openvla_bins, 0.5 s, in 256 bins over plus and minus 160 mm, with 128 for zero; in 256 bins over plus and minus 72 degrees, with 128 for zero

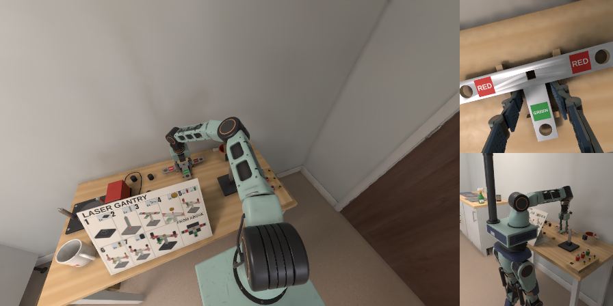R -284 92 967, -6 63 78, 91 -29 30, 54. Base. Camera 784, 0 -70 -71

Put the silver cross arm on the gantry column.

128 128 128 128 128 128 26 128 128 128
